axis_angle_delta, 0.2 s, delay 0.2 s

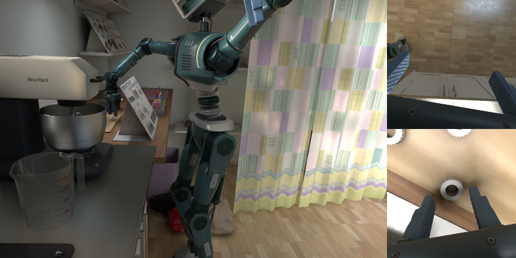R 411 -412 903, -1 1 -100, 48 -88 -1, 47. L 143 608 1383, -29 13 -95, 42 91 0, 110. Base. Camera 533 1240 1321, -34 -89 -30, -94 34 5

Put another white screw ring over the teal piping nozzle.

right position: 0.1 0.0 -3.0; rotation: 0.04 -0.96 0.29 0.2
left position: 0.0 0.0 0.0
